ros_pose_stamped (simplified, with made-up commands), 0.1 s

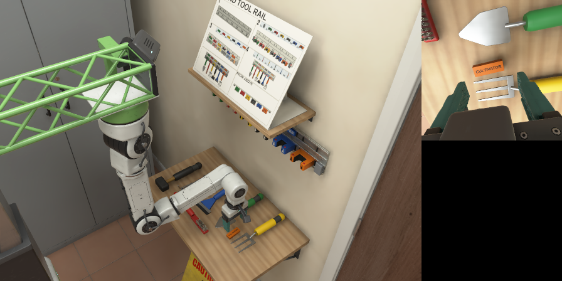R 653 -123 79, 4 0 -100, 100 6 4, 74. Base. Camera 54 -841 1375, 41 61 -68, 83 -56 0
pose: {position: {x: 0.6534, y: -0.1226, z: 0.0794}, orientation: {x: 0.686, y: 0.727, z: 0.014, w: 0.017}}
gripper: {position: 0.0739}
base: {forward: 0.0000, left: 0.0000, turn_left: 0.000}

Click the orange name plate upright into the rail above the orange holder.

pose: {position: {x: 0.6506, y: -0.1223, z: 0.0609}, orientation: {x: 0.669, y: 0.743, z: -0.001, w: 0.001}}
base: {forward: 0.0001, left: 0.0000, turn_left: 0.000}
